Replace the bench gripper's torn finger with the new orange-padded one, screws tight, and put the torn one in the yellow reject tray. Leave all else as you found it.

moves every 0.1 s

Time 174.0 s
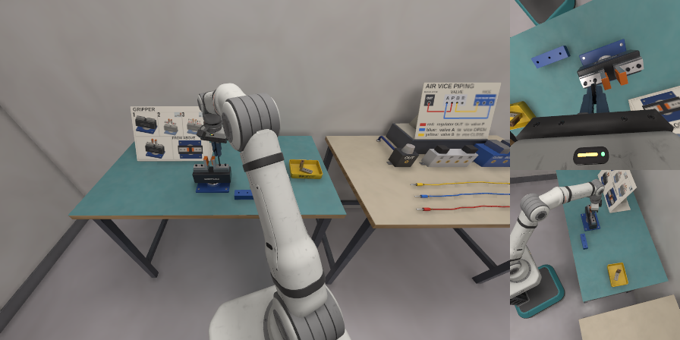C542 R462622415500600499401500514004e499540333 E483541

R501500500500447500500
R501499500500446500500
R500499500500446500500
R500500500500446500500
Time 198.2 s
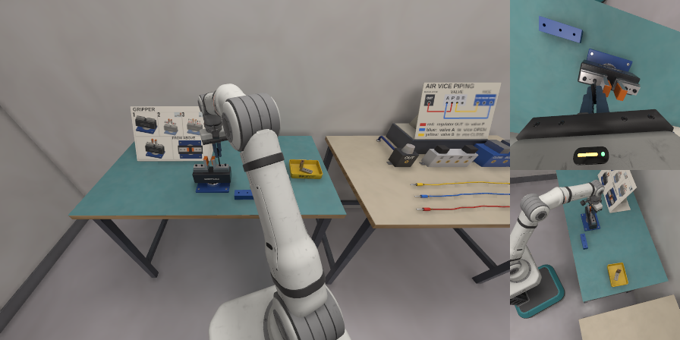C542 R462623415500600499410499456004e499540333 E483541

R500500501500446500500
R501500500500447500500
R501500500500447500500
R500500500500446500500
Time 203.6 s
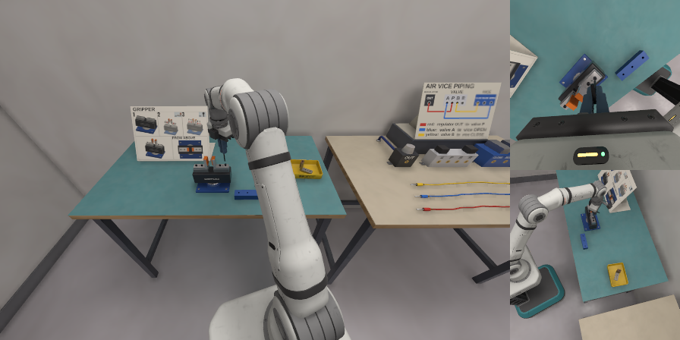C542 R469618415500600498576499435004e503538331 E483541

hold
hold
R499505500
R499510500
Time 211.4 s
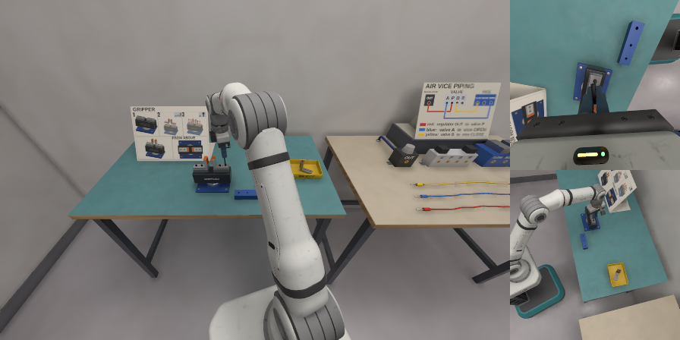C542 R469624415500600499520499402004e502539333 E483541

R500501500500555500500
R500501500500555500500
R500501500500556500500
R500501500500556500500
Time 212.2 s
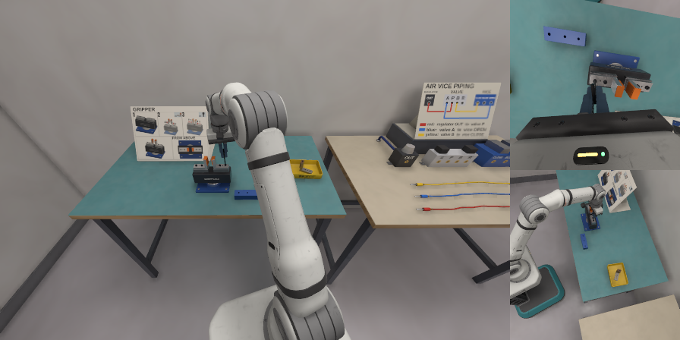C542 R469624415500600499401500487004e502539332 E483541

R500501500500556500500
R500501500500556500500
R500501500500556500500
R500501500500555500500
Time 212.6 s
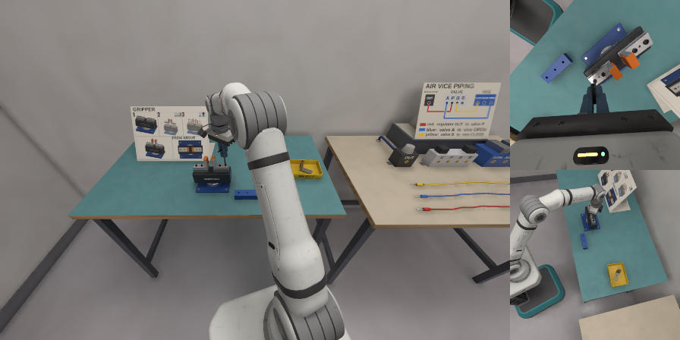C542 R468624415500600499423501564004e502539332 E483541

R500501500500555500500
R500501500500556500500
R500501500500556500500
R500501500500556500500
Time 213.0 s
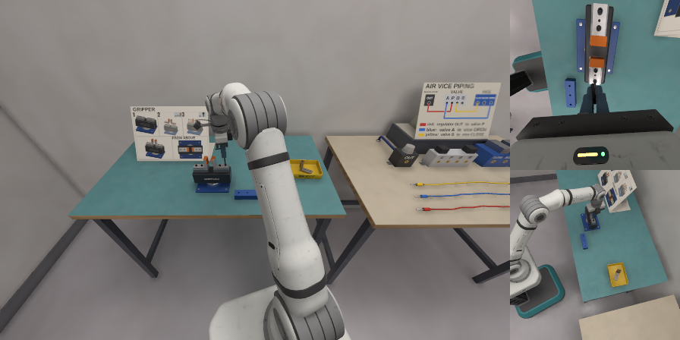C542 R468624415500600499495501600004e502539332 E483541

R500501500500555500500
R500501500500555500500
R500501500500556500500
R500500500500551500500
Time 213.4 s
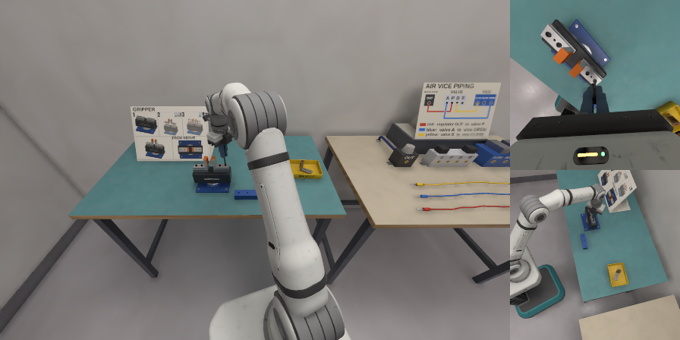C542 R468624415500600499569501572004e502539332 E483541

R500497500
R500494500500498500500
R500493500500472500500
R500497499500455500500
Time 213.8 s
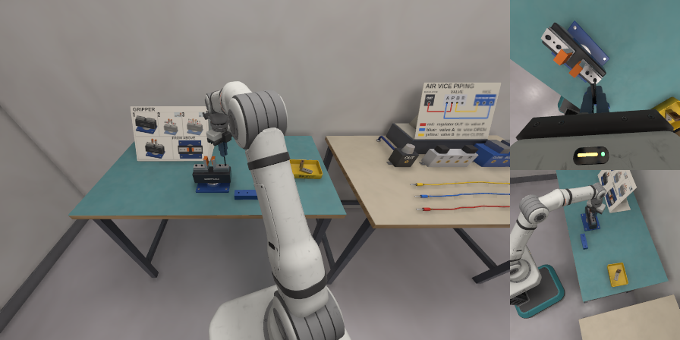C542 R468622415500600499558501581004e502539332 E483541

R500500499500448500500
R500500500500447500500
R500499500500447500500
R500500500500446500500
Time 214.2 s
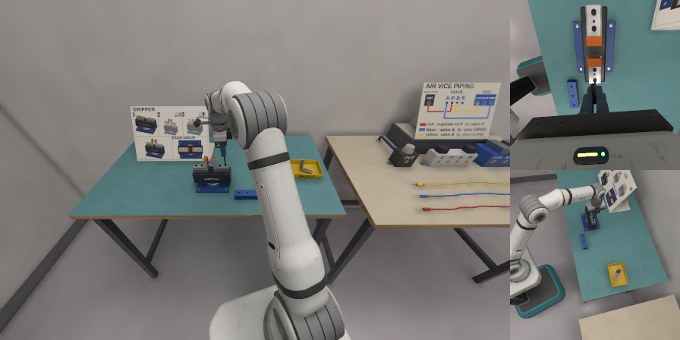C542 R468622415500600499493501600004e502539332 E483541

R500500499500446500500
R500500499500447500500
R500500500500447500500
R500500500500446500500
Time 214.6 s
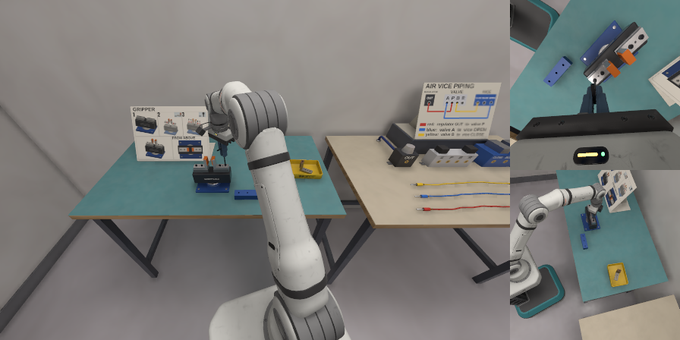C542 R468622415500600499417500556004e502538332 E483541

R501500500500446500500
R501499500500447500500
R500499500500447500500
R500500500500446499500
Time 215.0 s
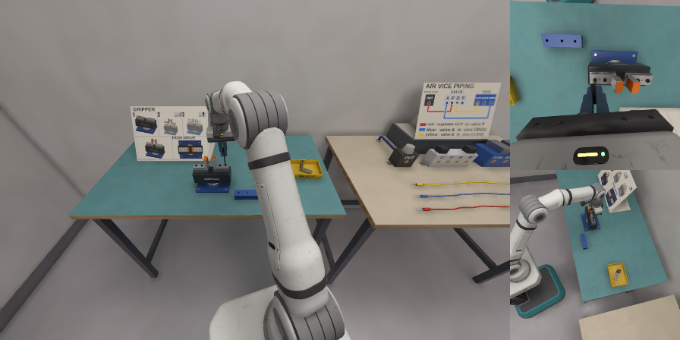C542 R468622415500600499402499479004e502538332 E483541

R500500500500446499500
R500500500500446500500
R501500500500446500500
R501500500500447500500
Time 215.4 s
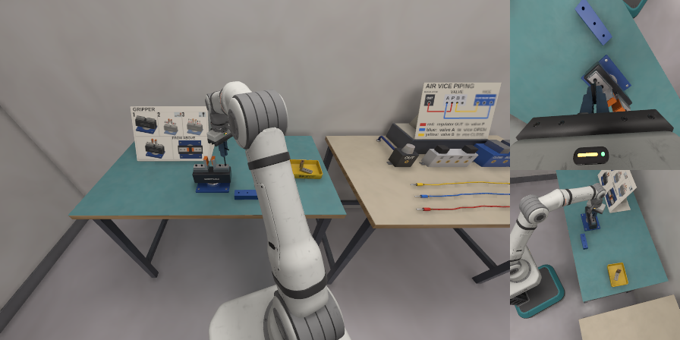C542 R469622415500600499448499415004e502539332 E483541

R500499500500447500500
R500500500500446500500
R500500500500446500500
R500500500500447500500
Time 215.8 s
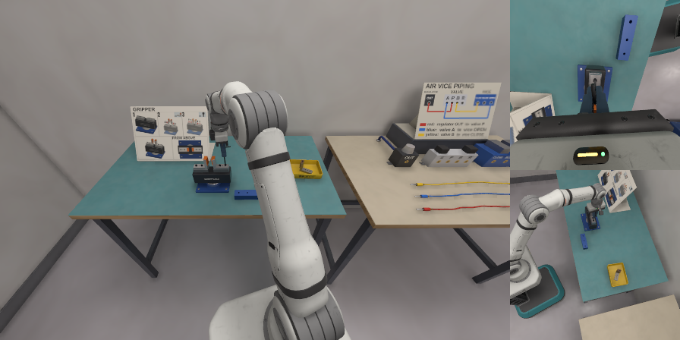C542 R469622415500600499525499403004e502539332 E483541

R500500500500447500500
R500500500500446500500
R500500500500446500500
R500500500500450500500
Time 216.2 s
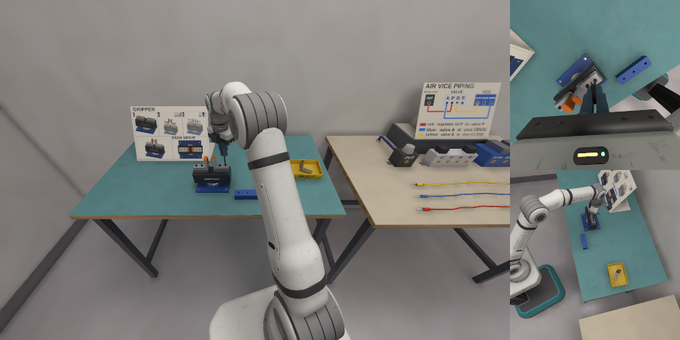C542 R469623415500600499587499451004e502539332 E483541

R500503500500469500500
R500505499500489500500
R500504499
hold
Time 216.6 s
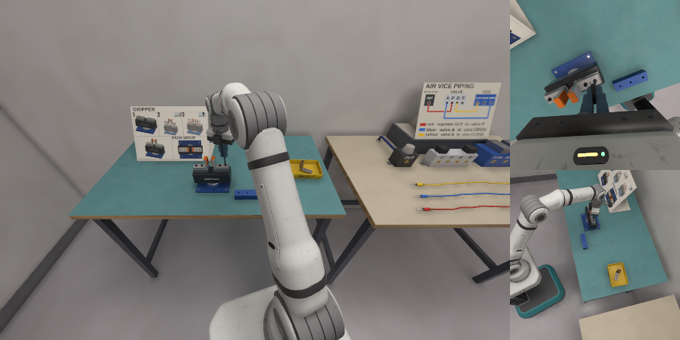C542 R469624415500600499595500467004e502539333 E483541

R500501500500500500500
hold
R500501500500504500500
R500501500500523500500
R500501500500543500500
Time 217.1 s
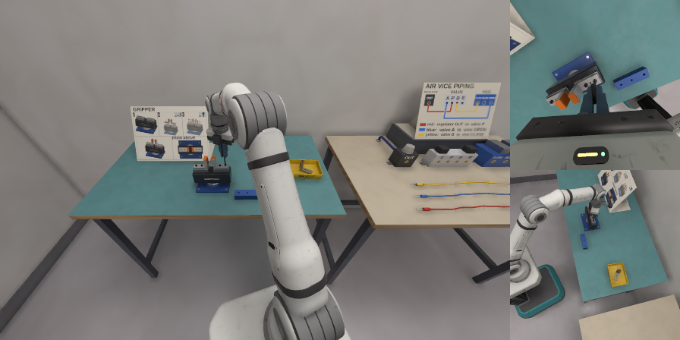C542 R469624415500600499589499455004e502539333 E483541

R500501500500553500500
R500501500500555500500
R500501500500556500500
R500501500500556500500
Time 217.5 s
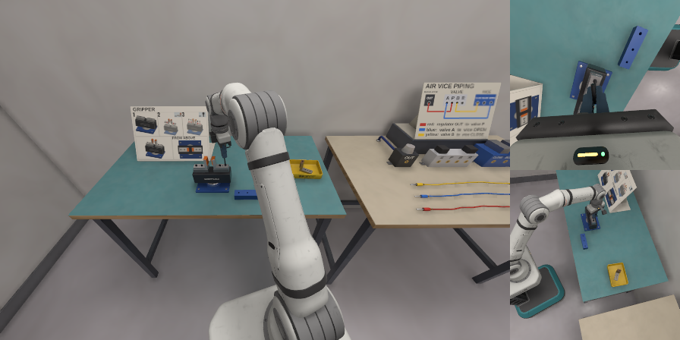C542 R469624415500600499530499404004e502539333 E483541

R500501500500556500500
R500501500500555500500
R500501500500555500500
R500501500500556500500
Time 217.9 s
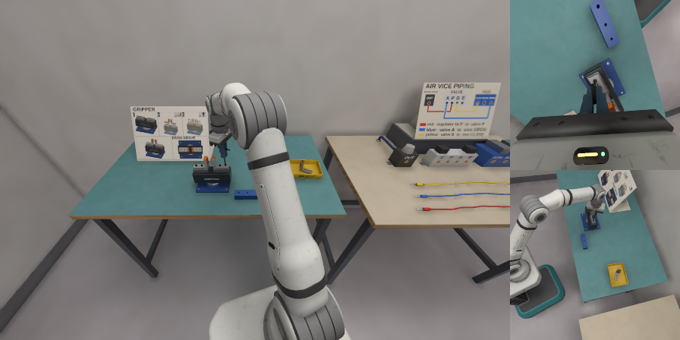C542 R469624415500600499450499413004e502539333 E483541

R500501500500556500500
R500501500500555500500
R500501500500555500500
R500501500500556500500
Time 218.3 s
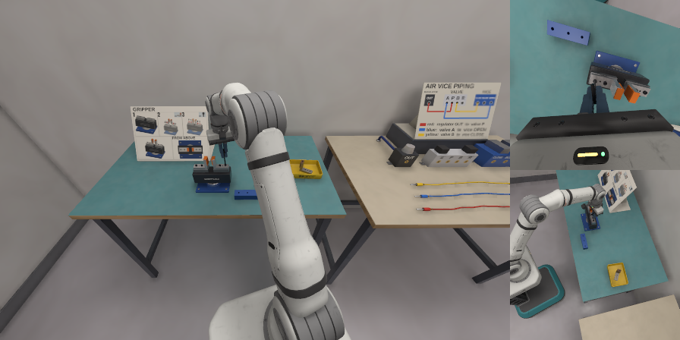C542 R469624415500600499403500477004e502539332 E483541

R500501500500556500500
R500501500500556500500
R500501500500555500500
R500501500500555500500
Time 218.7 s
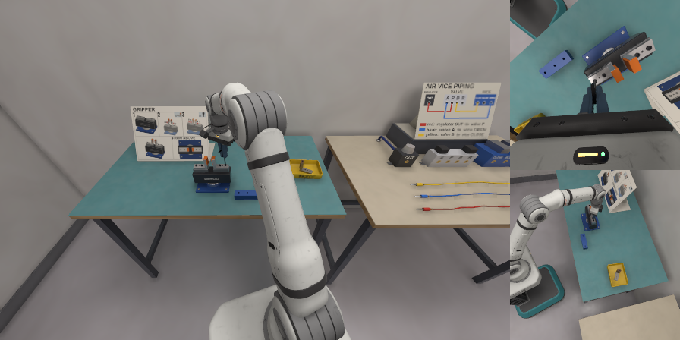C542 R468624415500600499417501556004e502539332 E483541

R500501500500556500500
R500501500500556500500
R500501500500556500500
R500501500500555500500
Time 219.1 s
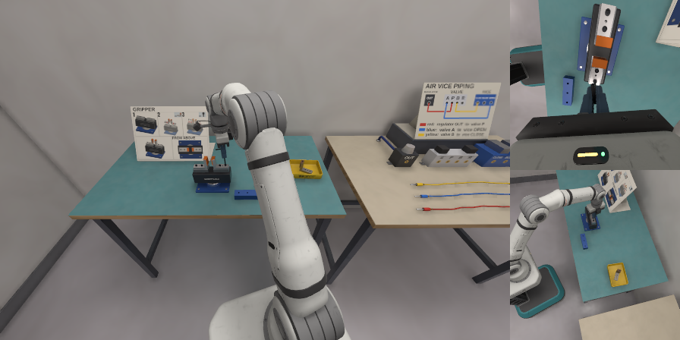C542 R468624415500600499485501599004e502539332 E483541

R500501500500555500500
R500501500500556500500
R500501500500556500500
R500500500500551500500
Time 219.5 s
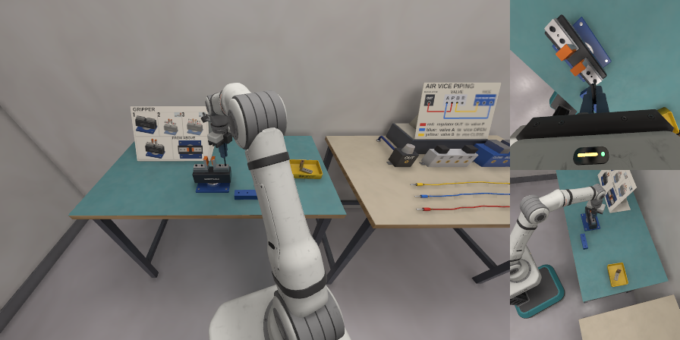C542 R468624415500600499562501579004e502539333 E483541

R500497500500527500500
R500494500500498500500
R500493500500472500500
R500497499500455500500
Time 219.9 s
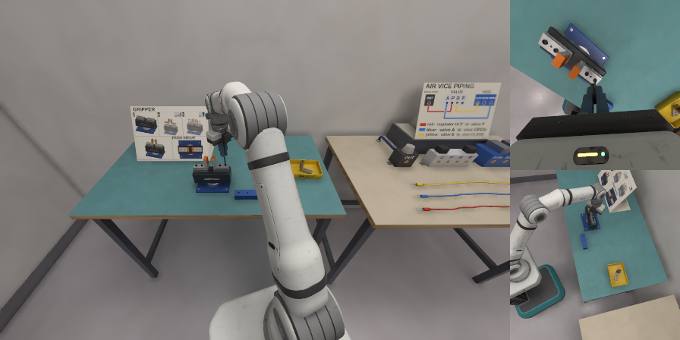C542 R468622415500600499566501575004e502539332 E483541

R500500500500448500500
R500500500500447500500
R500500499500447500500
R500500499500446500500
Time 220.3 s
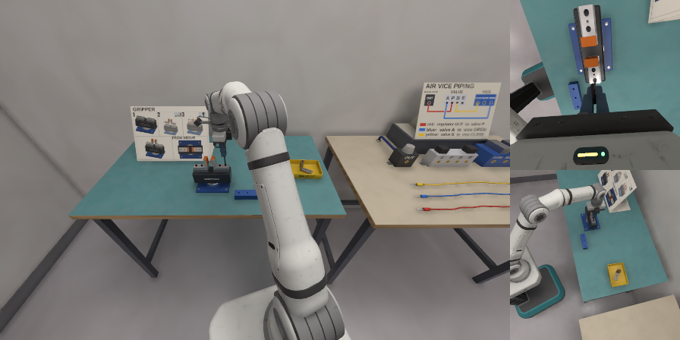C542 R468622415500600499493501600004e502539332 E483541

R500499500500446500500
R500499500500446500500
R500500500500447500500
R500500500500447500500
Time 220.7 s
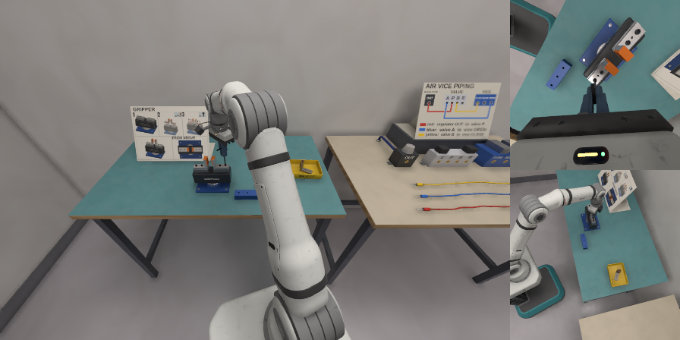C542 R468622415500600499423500564004e502539332 E483541

R501500500500446500500
R501500499500446500500
R500500499500447500500
R500500500500447499500
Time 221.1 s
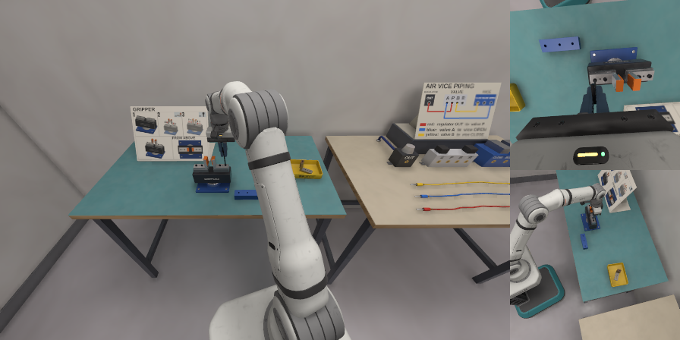C542 R468623415500600499401499489004e502538332 E483541

R500500500500446499500
R500499500500446500500
R501499500500446500500
R501500500500446500500
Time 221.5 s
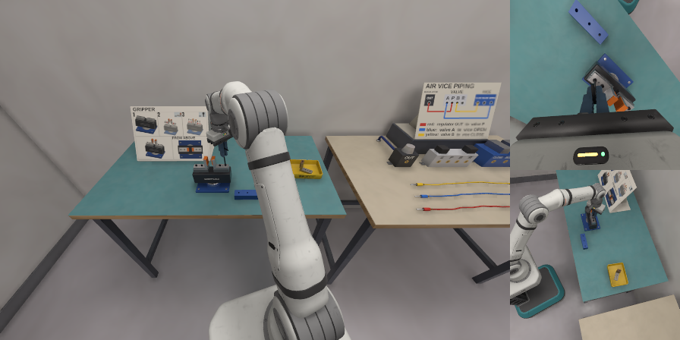C542 R469622415500600499439499420004e502538332 E483541

R500500500500447500500
R500500500500447500500
R500500500500446500500
R500500500500446500500
